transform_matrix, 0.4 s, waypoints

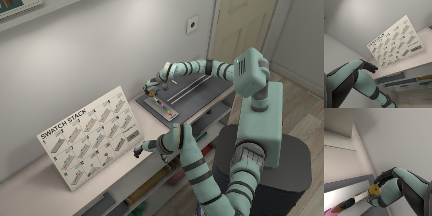R 601 -177 74, -1 -1 -100, 100 0 -1, 32, tips 13 17 104, 20 62 106, 5 61 105. L 420 356 329, 0 0 -100, -100 0 0, 81, tips 13 10 103, 18 -89 104, 3 -90 105. Base. Camera 235 859 1184, 19 -64 -75, -96 -29 0
right matrix: -0.003 1.000 -0.008 0.601 1.000 0.003 -0.008 -0.177 -0.008 -0.008 -1.000 0.074; gripper: 0.032; thumb: 0.013 0.017 0.104; index: 0.020 0.062 0.106; middle: 0.005 0.061 0.105
left matrix: 0.000 -1.000 -0.001 0.420 -1.000 0.000 -0.002 0.356 0.002 0.001 -1.000 0.329; gripper: 0.081; thumb: 0.013 0.010 0.103; index: 0.018 -0.089 0.104; middle: 0.003 -0.090 0.105
base: 0.000 0.000 0.000

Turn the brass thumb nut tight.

right matrix: -0.703 0.711 -0.005 0.601 0.711 0.703 -0.001 -0.178 0.003 -0.004 -1.000 0.074; thumb: 0.013 0.016 0.105; index: 0.020 0.061 0.106
left matrix: 0.000 -1.000 -0.002 0.420 -1.000 0.000 0.000 0.356 0.000 0.002 -1.000 0.329
